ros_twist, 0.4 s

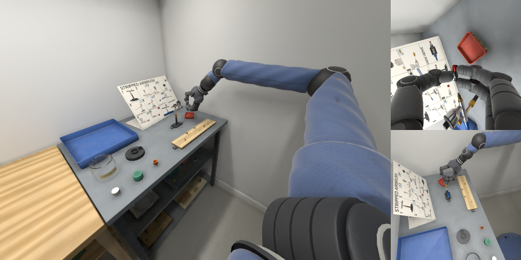R 890 -505 110, 66 19 -73, -75 6 -66, 5, tips 0 -16 158, 15 11 160, -15 12 160. Base. Camera 128 -58 466, 70 -47 -54, -56 -83 0

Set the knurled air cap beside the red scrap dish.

twist: {linear: {x: -0.070, y: -0.051, z: -0.049}, angular: {x: 0.31, y: 0.86, z: -1.13}}
gripper: {position: 0.000}
thumb: {thumb_x: 0.000, thumb_y: 0.000, thumb_z: 0.000}
index: {index_x: 0.000, index_y: 0.000, index_z: 0.000}
middle: {middle_x: 0.000, middle_y: 0.000, middle_z: 0.000}
cmd_vel: {linear: {x: 0.000, y: 0.000}, angular: {z: 0.000}}
